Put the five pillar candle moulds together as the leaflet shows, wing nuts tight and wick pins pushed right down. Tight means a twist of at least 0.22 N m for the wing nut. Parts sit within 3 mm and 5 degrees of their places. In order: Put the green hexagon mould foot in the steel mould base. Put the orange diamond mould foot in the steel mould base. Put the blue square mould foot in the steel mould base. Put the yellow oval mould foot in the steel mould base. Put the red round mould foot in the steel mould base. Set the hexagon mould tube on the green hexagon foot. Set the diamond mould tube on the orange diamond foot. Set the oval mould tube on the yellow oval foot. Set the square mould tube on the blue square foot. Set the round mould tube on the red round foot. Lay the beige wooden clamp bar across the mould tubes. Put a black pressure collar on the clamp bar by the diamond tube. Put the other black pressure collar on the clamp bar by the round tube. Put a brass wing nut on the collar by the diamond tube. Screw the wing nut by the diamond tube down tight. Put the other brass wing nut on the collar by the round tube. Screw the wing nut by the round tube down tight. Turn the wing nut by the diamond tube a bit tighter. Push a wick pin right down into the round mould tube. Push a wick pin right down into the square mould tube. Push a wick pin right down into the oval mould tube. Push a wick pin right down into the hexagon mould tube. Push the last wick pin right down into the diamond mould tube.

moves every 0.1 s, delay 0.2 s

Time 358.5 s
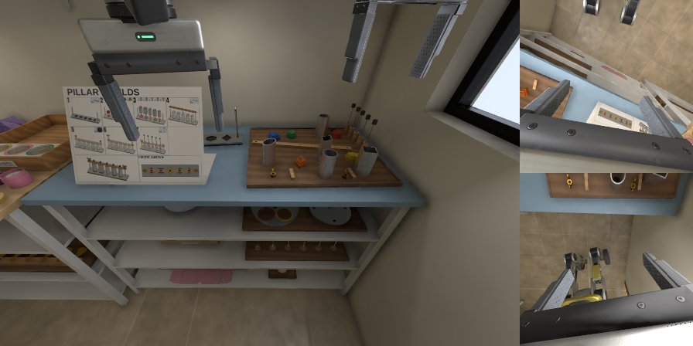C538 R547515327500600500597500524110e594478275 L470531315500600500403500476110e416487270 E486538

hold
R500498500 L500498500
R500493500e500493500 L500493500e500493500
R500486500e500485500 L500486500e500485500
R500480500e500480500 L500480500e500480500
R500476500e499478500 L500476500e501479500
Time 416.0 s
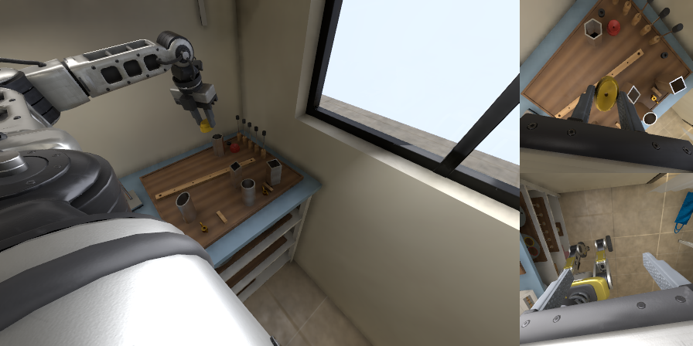C543 R573535233500600500572500431110e585480162 L459574387508597523594500466036e407529321 E543544

B499500500
B492500502
B481500506
B468500511
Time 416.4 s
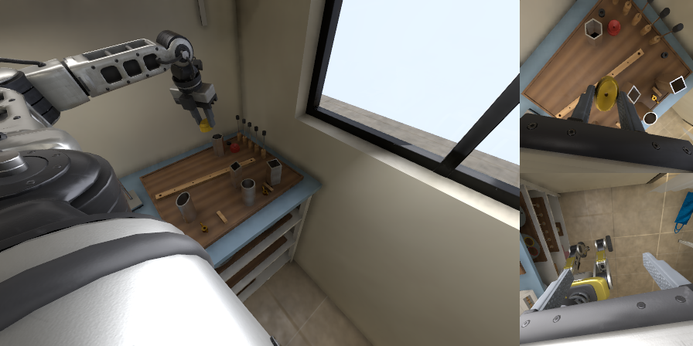C544 R573535233500600500572500431110e585480161 L459575387508597523594500466036e406529320 E543544

B456499514
L499499499 B447499517
B441499519
B438499520
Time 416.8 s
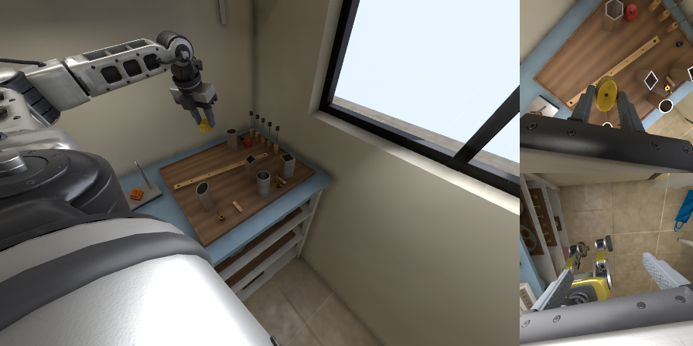C543 R573535233500600500572500431110e585480162 L459575387508597523594500466036e406529321 E543544

L499500500 B438499520
R500500500 B442499519
L501500500 B449499517
B458499514
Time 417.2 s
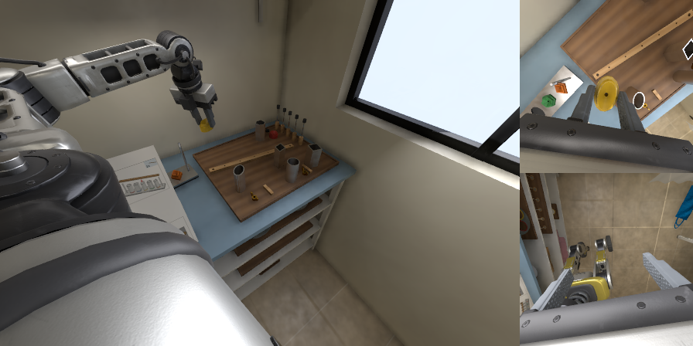C543 R573535233500600500572500431110e586480162 L459574387508597523594500466036e407529321 E543544

B468500510
B481500506
hold
hold
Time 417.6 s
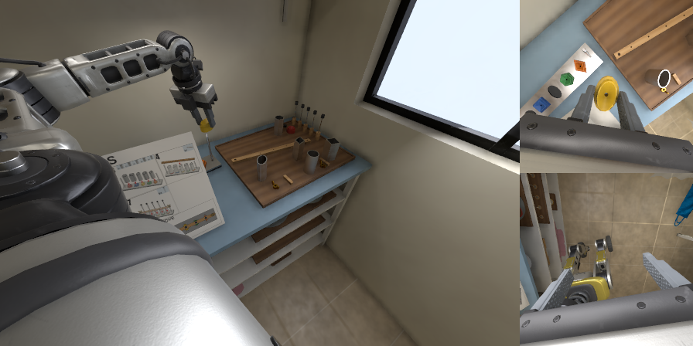C543 R573535233500600500572500431110e586480162 L459574387509597523594500466036e407529321 E543544

hold
hold
hold
hold
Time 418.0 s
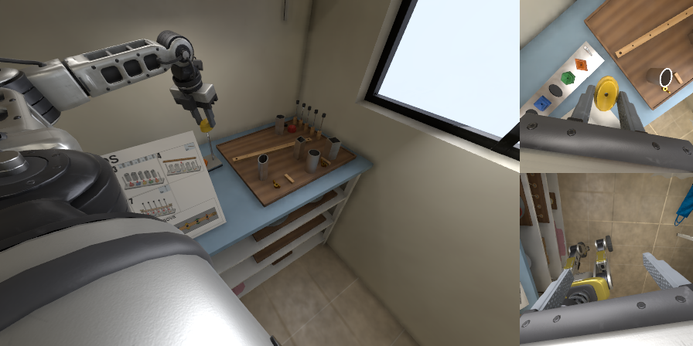C543 R573535233500600500572500431110e585480162 L459575387508597523594500466036e406529321 E543544

hold
L490506499500498500500
L480513497500495500500
L471519496500489500500
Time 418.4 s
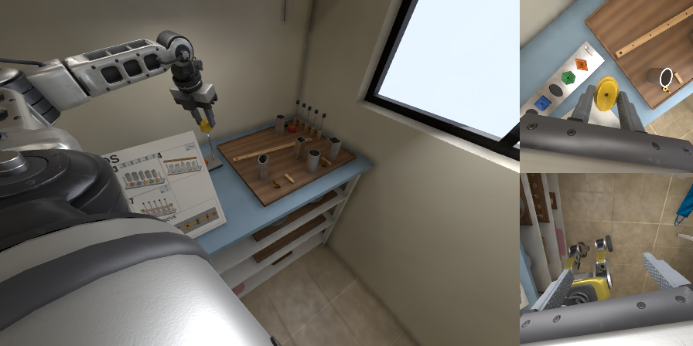C543 R573535233500600500572500431110e585480162 L457576387508597523595500467036e406529320 E543544

L467521495500484500500
L467521495500482500500
L468520496500482500500
L469520496500482500500
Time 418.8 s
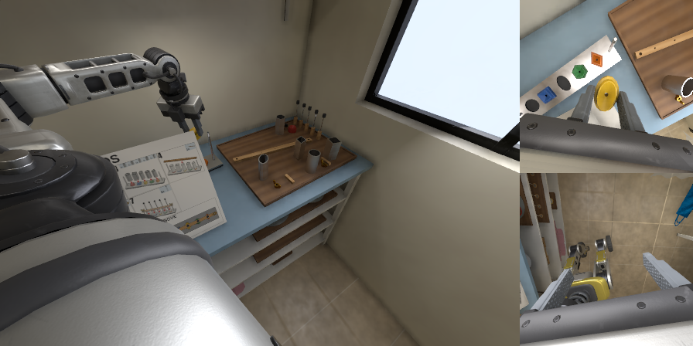C543 R573535233500600500572500431110e585480162 L444584385503597524599500488036e400527313 E543544

L470519496500482500500
L471518496500482500500
L472518496500483500500
L472520495500483501500
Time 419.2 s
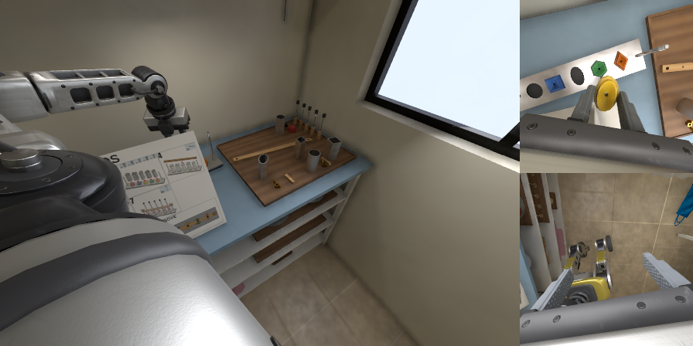C543 R573535233500600500572500431110e585480162 L431593384497597524599500516036e398525309 E543544

L473522496500482501500e498502497
L476526496500482500500
L479530497500483500500
L484535497499484500500
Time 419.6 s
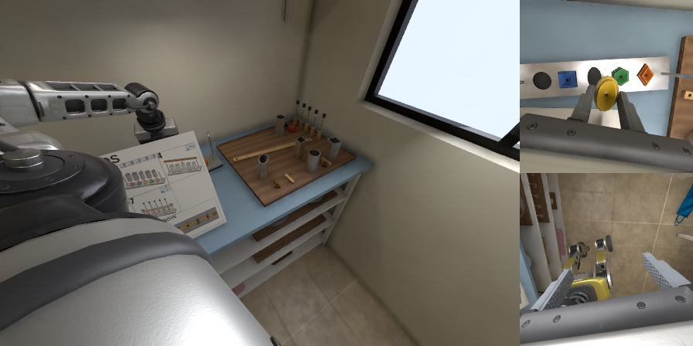C543 R573535233500600500572500431110e585480162 L419603382490597522591500541036e397526308 E543544

L491535498500485500500
L496528499500491500500
L498519500
L499510500
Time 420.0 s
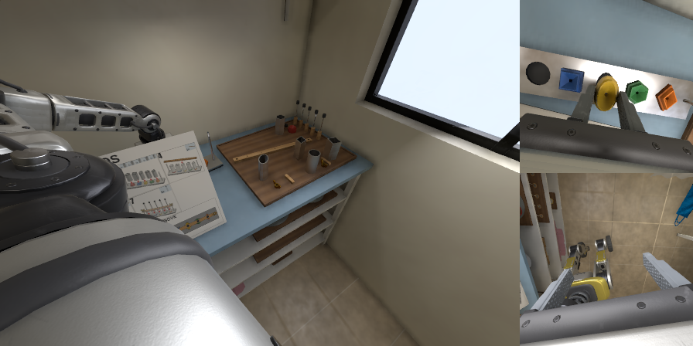C543 R573535233500600500572500431110e585480162 L414617381486597519581500559036e400527313 E543544

hold
L501499500
hold
hold
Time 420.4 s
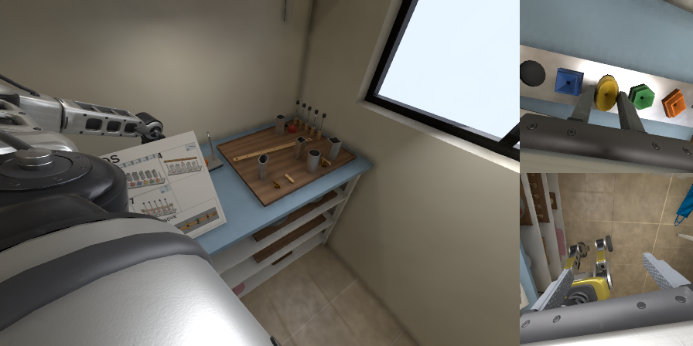C543 R573535233500600500572500431110e585480162 L414620381486597519581500559036e401528314 E543544

hold
L501500500
L501500501
L501500501
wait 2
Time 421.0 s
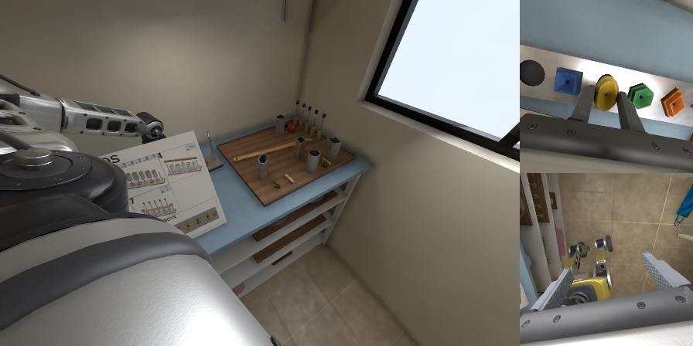C543 R573535233500600500572500431110e585480162 L415620381486597519581500559036e401528314 E543544

hold
Le497505497
Le496508496
Le496508496
Re500500500 Le497508496
hold
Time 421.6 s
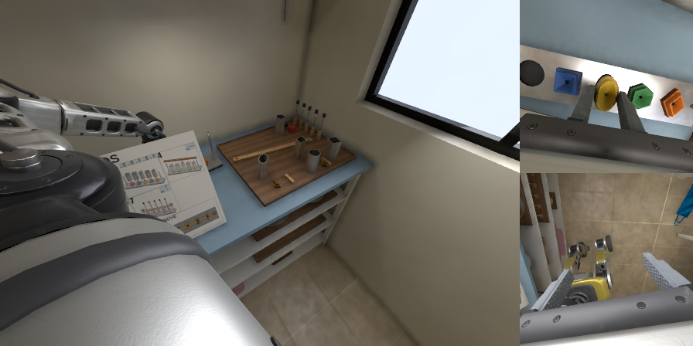C543 R573535233500600500572500431110e585480162 L415619381486597519581500559036e400530313 E543544

Re500499500 Le498507497
hold
hold
hold
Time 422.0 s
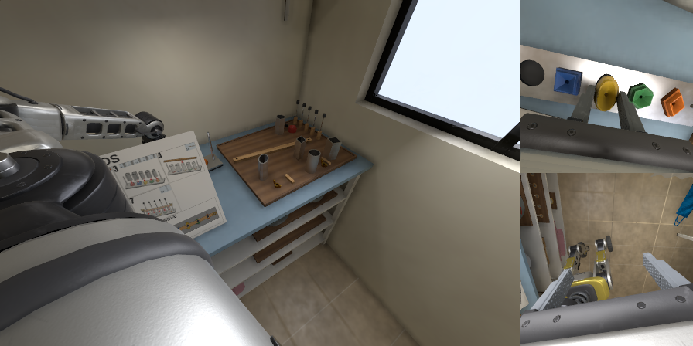C543 R573535233500600500572500431110e585480162 L415620381486597519581500559036e399533311 E543544

hold
hold
Le499505497
Le498509495
Le498509496
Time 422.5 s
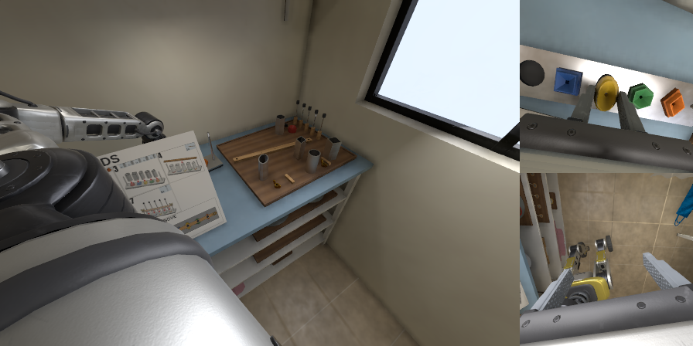C543 R573535233500600500572500431110e585480162 L415620381486597519581500559036e399534311 E543544

Le499510497
Le498510495
hold
hold
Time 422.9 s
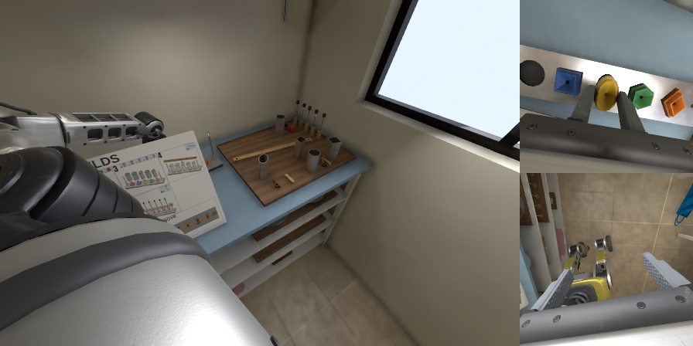C543 R573535233500600500572500431110e585480162 L415620381486597519581500559036e398538309 E543544

hold
L500493500
L500488501500501500500
L500490501500508500500
